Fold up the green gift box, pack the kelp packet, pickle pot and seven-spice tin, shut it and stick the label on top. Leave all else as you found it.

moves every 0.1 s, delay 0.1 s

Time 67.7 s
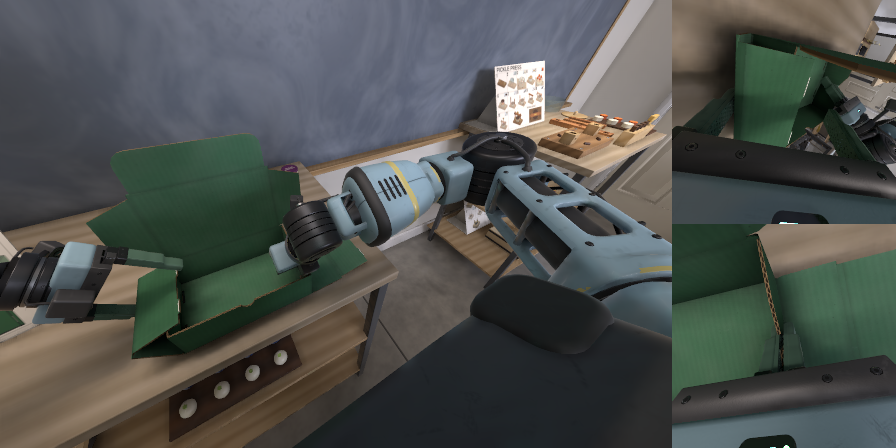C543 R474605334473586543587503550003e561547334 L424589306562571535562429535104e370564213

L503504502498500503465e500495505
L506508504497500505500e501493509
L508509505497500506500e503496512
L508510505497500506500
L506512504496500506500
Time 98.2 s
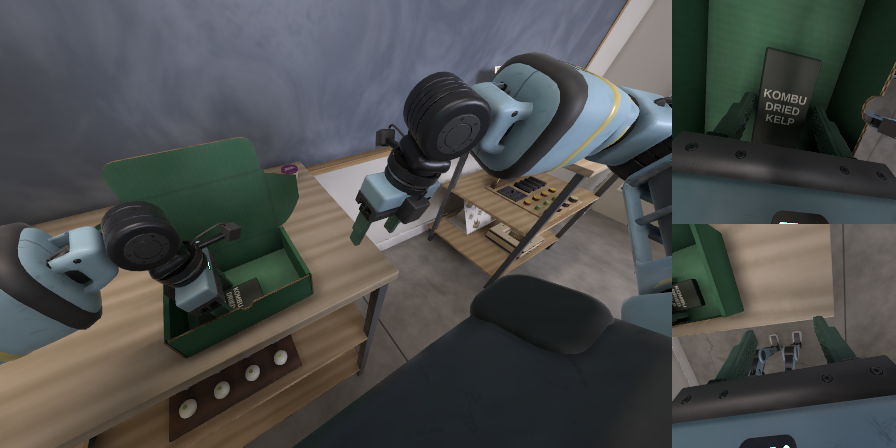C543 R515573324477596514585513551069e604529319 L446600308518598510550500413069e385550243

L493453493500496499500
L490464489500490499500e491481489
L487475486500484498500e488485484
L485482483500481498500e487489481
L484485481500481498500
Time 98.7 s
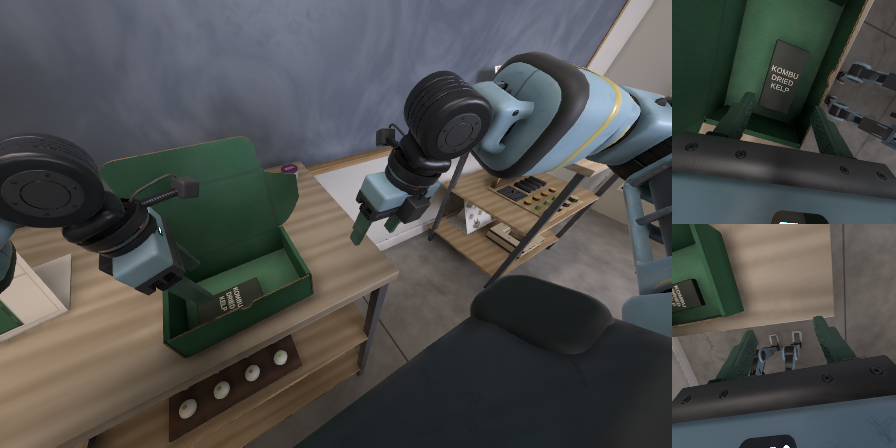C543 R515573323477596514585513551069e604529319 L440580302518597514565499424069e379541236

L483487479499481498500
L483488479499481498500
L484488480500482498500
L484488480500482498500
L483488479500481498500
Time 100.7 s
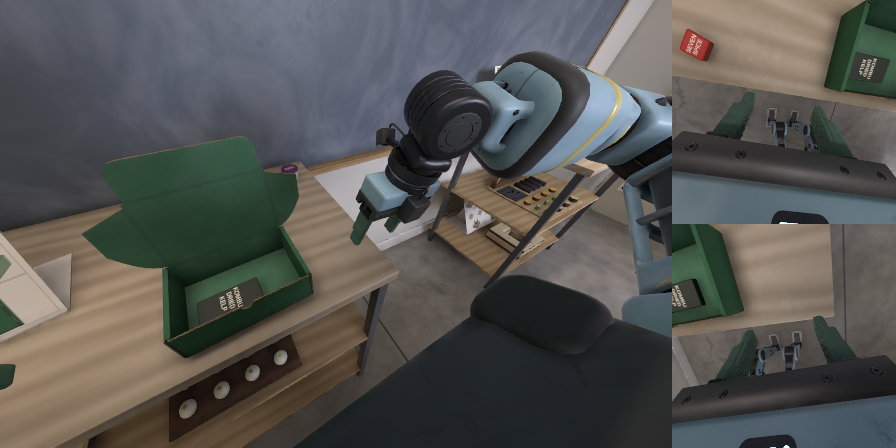C543 R515573323477596514585513551069e604529319 L407572263500596528588487546069e365539186

hold
hold
B501500500
B510500499
B524500497
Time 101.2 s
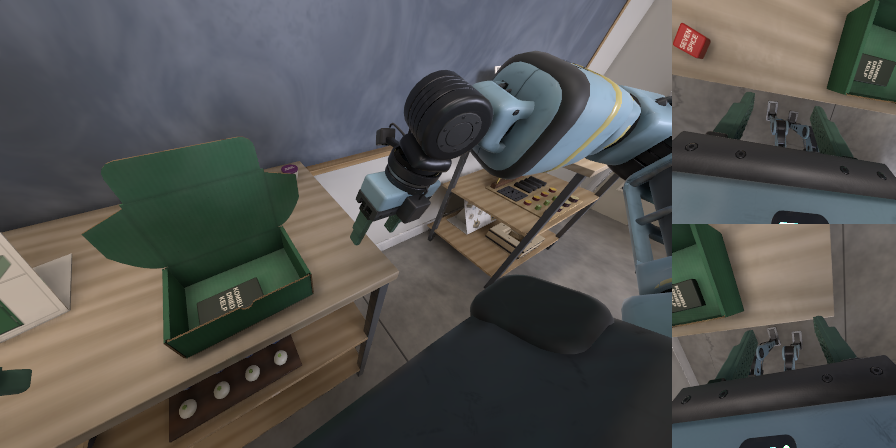C542 R514573324477596514585513551069e603529320 L407572264500596528588487546069e365539187

L498501503 B539499495
B548499494
B548499494
B539500495
B524500497
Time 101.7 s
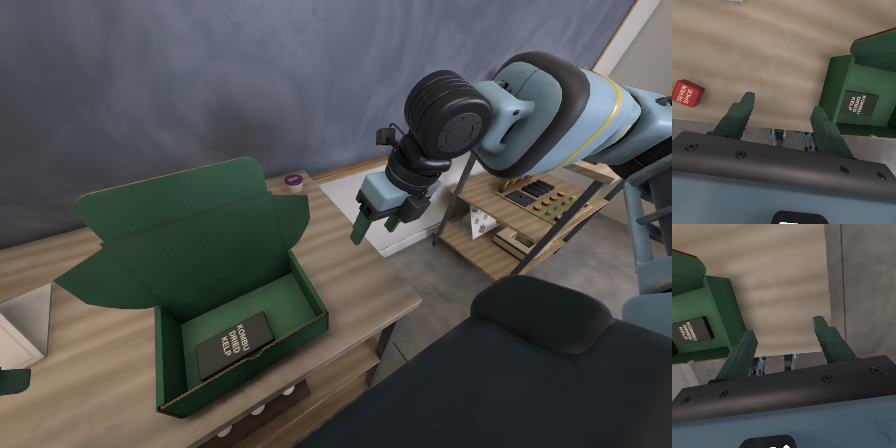C543 R515573323477596514585513551069e604529318 L407572263500596527588487546069e366539185

hold
hold
hold
hold
hold
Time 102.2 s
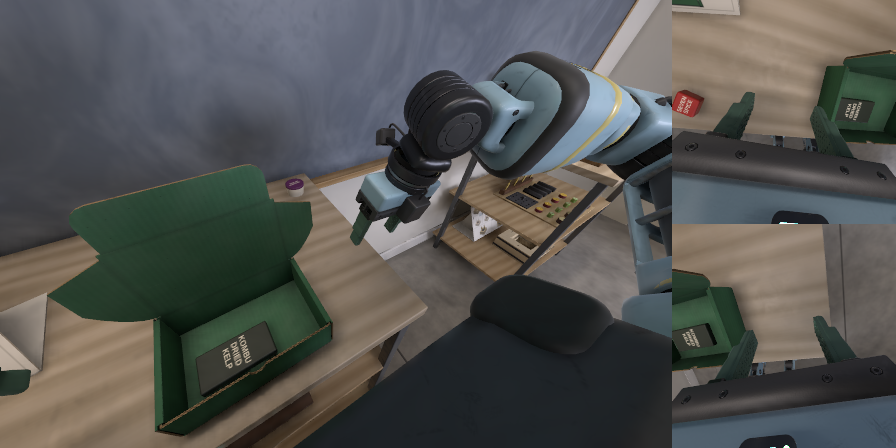C542 R514573324477596514585513551069e603529319 L407572263500596528588487546069e365539186

hold
hold
hold
hold
hold
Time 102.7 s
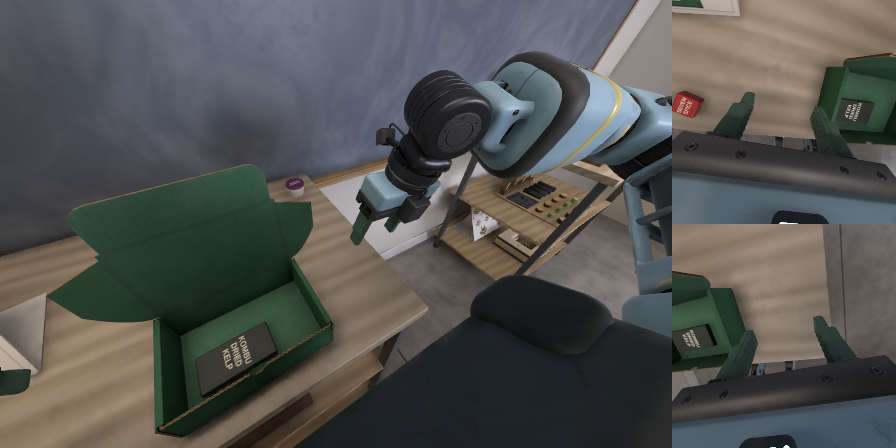C543 R515573323477596514585513551069e604529319 L407572263500596527588487546069e365539186

R489505518505501502518
R479511535509501503500
R475513542510501503500
R475513543511501504500e481502510
R475513542512501504500e481503510
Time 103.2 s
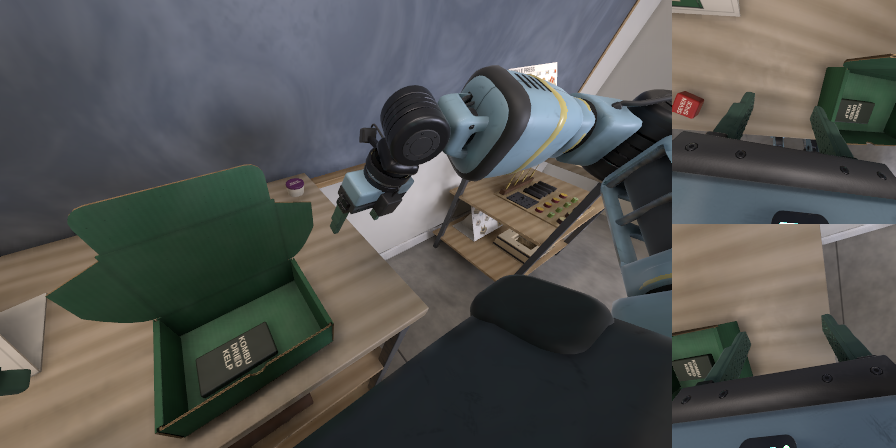C543 R505578340473592528585510551087e597530323 L407572263500596527588487546069e365539186

R475512542512501504500e481504510
R475512542512501504500e481506510
R475512542512501505500e481506509
R474513542511501505500
R475513542511501504500
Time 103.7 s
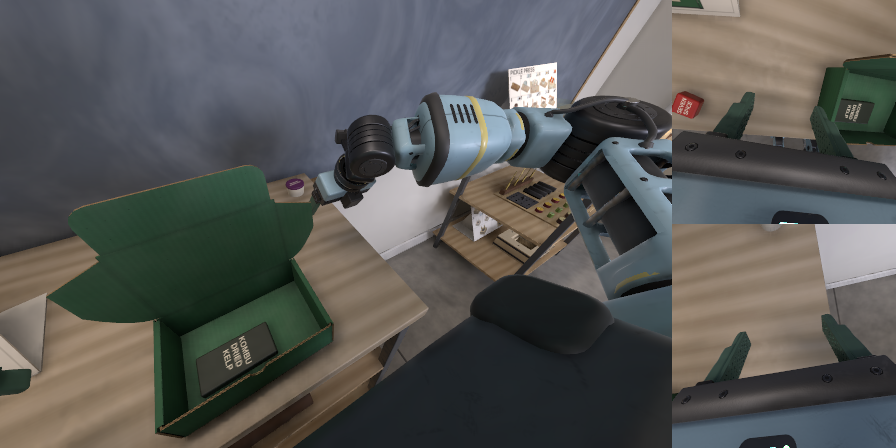C543 R491585363467582547586505551087e585534329 L407572263500596527588487546069e365539186

R475512542512501504500
R475512542512502504500e474511508
R475512542511502504500e473511507
R474512542511501504500e472513506
R474512542509500504500e470513505
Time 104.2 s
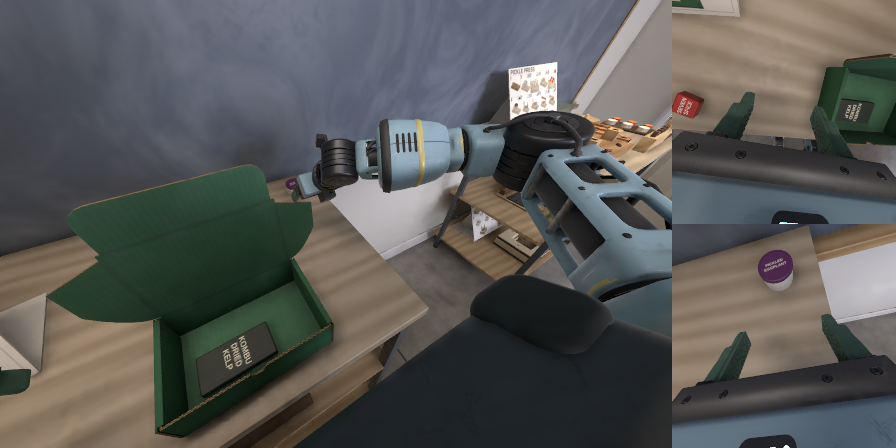C543 R478591387464569563587501549087e571540333 L407572263500596528588487546069e365539186

R477512539506500502500e469512504
R486507525
hold
R499498501501500501500
hold
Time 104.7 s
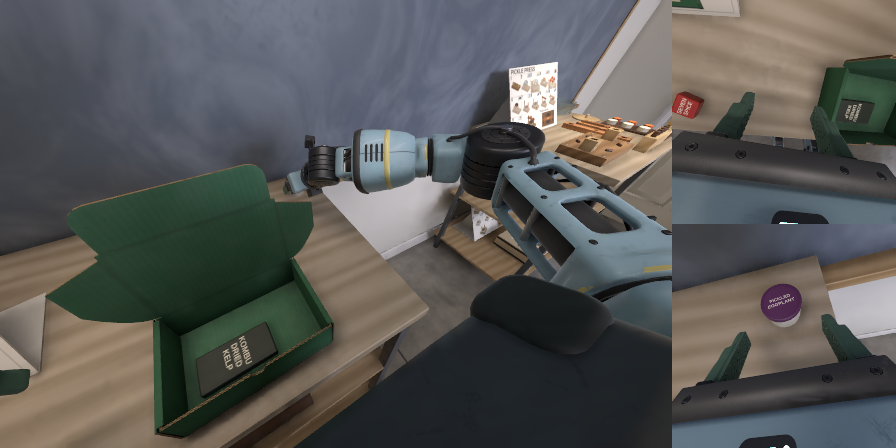C543 R472594397463565567587500549087e562543334 L407572263500596528588487546069e365539186

hold
R492506514
R485512527
R483516529
R485515526
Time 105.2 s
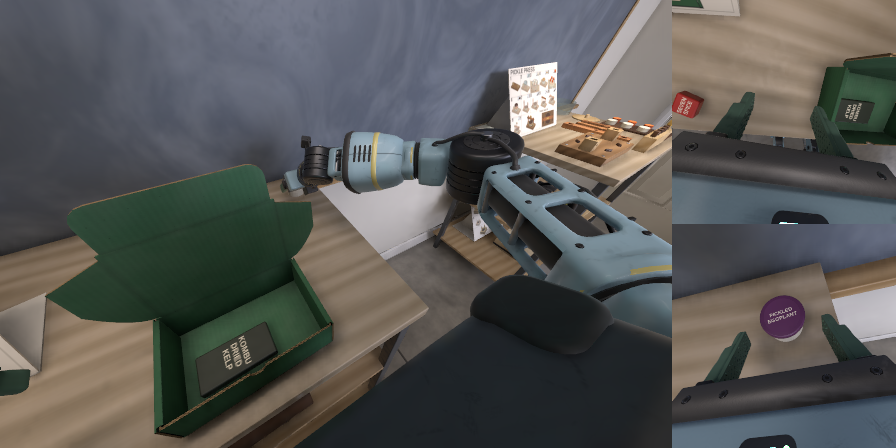C543 R467599406463565567587500549087e554547334 L407572263500596527588487546069e365539186

R489511519e475507497
R493507511
R497504505
hold
hold
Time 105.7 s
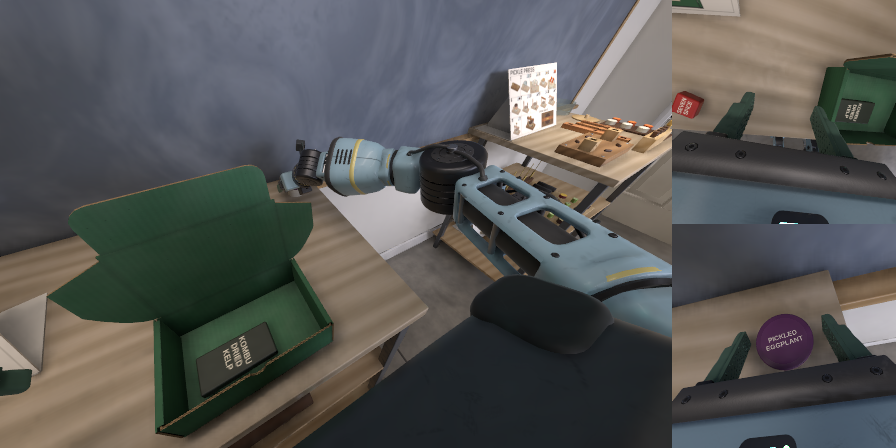C543 R463603412463564567587500549087e546550333 L407573263500596527588487546069e365539186

R500499500500500500460
R500500500500500500460
R500500501500500500460
R500500500500500500460
R500500500500500500490
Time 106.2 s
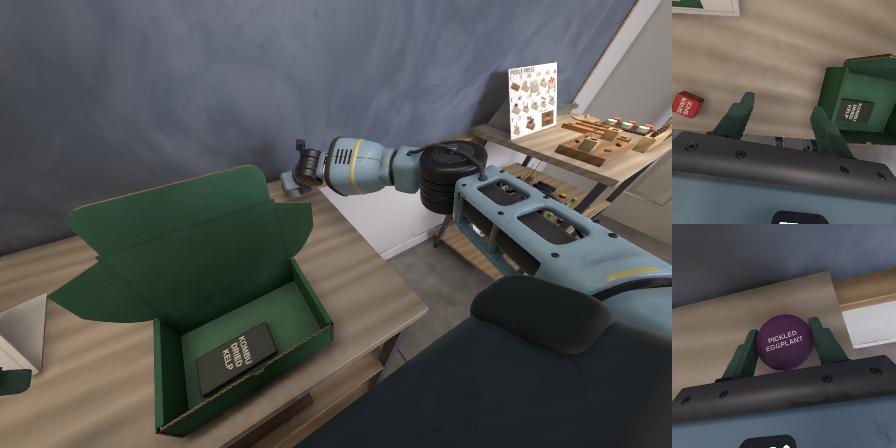C543 R463603412463564567587500549059e546550333 L407572263500596527588487546069e365539186

R500500500500500500490
R501500498500500500490
R507500487
R514500476
R517500471
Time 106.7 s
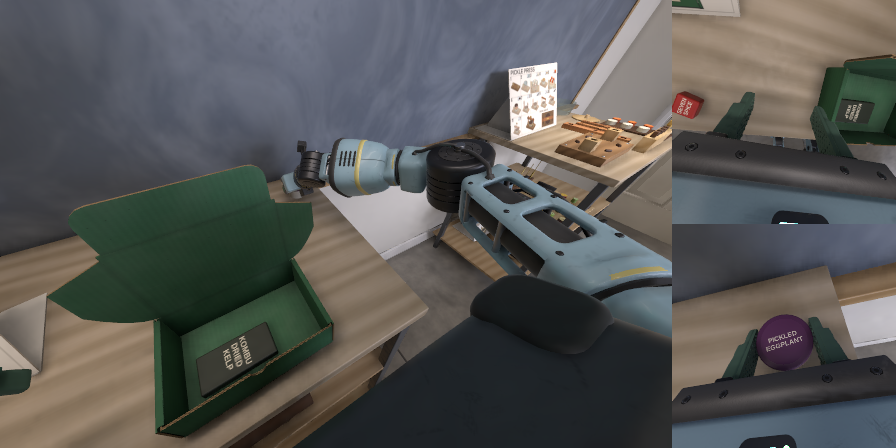C543 R466603407463564567587500549059e552549334 L407573263500596528588487546069e365539186

R517500471e530494501
R517500471e528494500
R515500472500500500529e525497499
R510500483
hold
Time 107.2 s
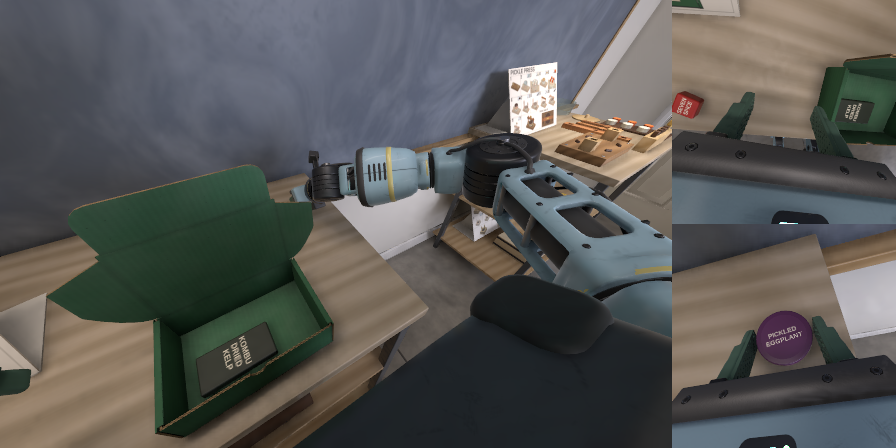C543 R474602393462564567587500549081e566547334 L407572263500596528588487546069e365539186

R500501499
R499498499
R500487499
R501474499
R504469494
